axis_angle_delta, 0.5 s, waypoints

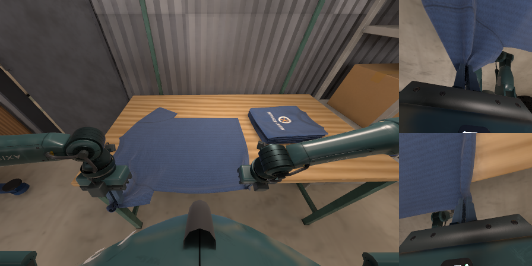R 350 -178 860, 22 0 -98, 1 -100 0, 4. L 277 250 902, -19 0 -98, 2 -100 0, 6. Base. Head 0 43. Camera 112 0 1329, 73 0 -68, 0 -100 0

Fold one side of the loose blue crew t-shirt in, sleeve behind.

right position: -0.3 0.0 0.1; rotation: -0.04 1.00 -0.07 1.2; gripper: 0.6
left position: -0.1 0.0 0.3; rotation: 0.04 1.00 0.00 1.1; gripper: 0.7
base: 0.0 0.0 0.0
